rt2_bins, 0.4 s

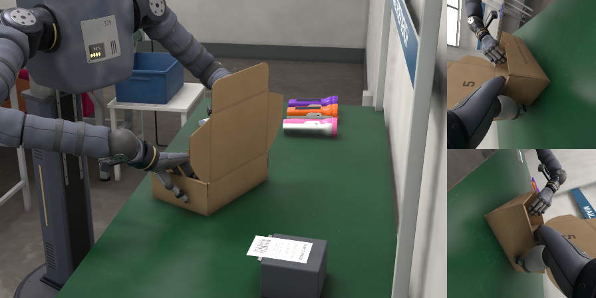R 523 -123 798, 50 22 -84, -20 97 13, 5, tips 16 35 124, 22 55 126, 4 54 126, -13 54 121, -27 55 109. L 492 131 789, 53 -3 -85, -5 100 -6, 7, tips 15 -42 124, 21 -64 124, 4 -65 124, -13 -66 121, -27 -67 109. Base. Camera 1456 -1183 1478, -57 73 -37, 79 61 -1

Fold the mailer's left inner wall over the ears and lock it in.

0 128 128 128 128 128 128 208 128 117 129 130 138 129 128 136 128 128 134 128 128 136 128 128 128 128 128 128 128 193 128 141 128 128 120 128 128 119 129 128 120 128 128 120 128 128 128 128
